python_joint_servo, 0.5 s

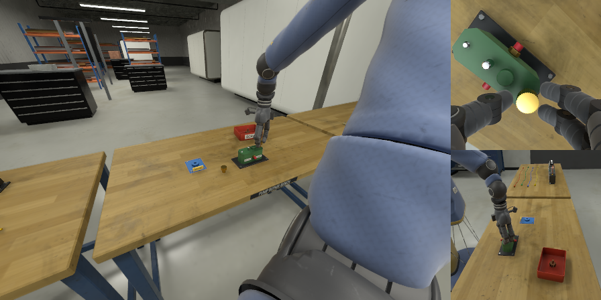R joints -1 147 -32 118 -34 36 -166, 469 -700 101, 0 -1 -100, 28 -96 1, 31, tips 0 -27 177, 15 26 178, -15 26 178. Torso joints 537. Camera 114 -73 476, 59 -62 -52, -73 -69 0
arm.servo_j([-0.021, 2.571, -0.562, 2.056, -0.600, 0.631, -2.898])
arm.gripper.move(0.031)
arm.move_thumb(0.000, -0.027, 0.177)
arm.move_index(0.015, 0.026, 0.178)
arm.move_middle(-0.015, 0.026, 0.178)
torso.move(0.537)

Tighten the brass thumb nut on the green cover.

arm.servo_j([-0.006, 2.548, -0.546, 2.053, -0.639, 0.627, -2.894])
arm.gripper.move(0.020)
arm.move_thumb(0.000, -0.021, 0.177)
arm.move_index(0.015, 0.022, 0.178)
arm.move_middle(-0.015, 0.020, 0.178)
